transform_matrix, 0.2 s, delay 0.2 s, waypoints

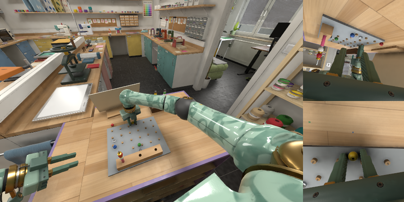R 555 -98 22, -1 0 -100, 15 -99 0, 28. L 408 181 112, 21 -80 -57, 97 26 0, 30. Base. Head -25 41. Camera 136 -36 551, 69 -32 -65, -43 -90 0
right matrix: 0.988 0.154 -0.006 0.555 0.154 -0.988 0.003 -0.098 -0.006 -0.004 -1.000 0.022; gripper: 0.028
left matrix: -0.142 0.967 0.213 0.408 0.549 0.256 -0.795 0.181 -0.823 0.004 -0.567 0.112; gripper: 0.030
base: 0.000 0.000 0.000
head: -0.440 0.708

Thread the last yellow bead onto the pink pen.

right matrix: 0.988 0.152 -0.005 0.554 0.152 -0.988 -0.001 -0.097 -0.005 0.000 -1.000 0.026; gripper: 0.000
left matrix: -0.143 0.967 0.213 0.408 0.549 0.256 -0.795 0.181 -0.823 0.004 -0.568 0.112
base: 0.000 0.001 0.000
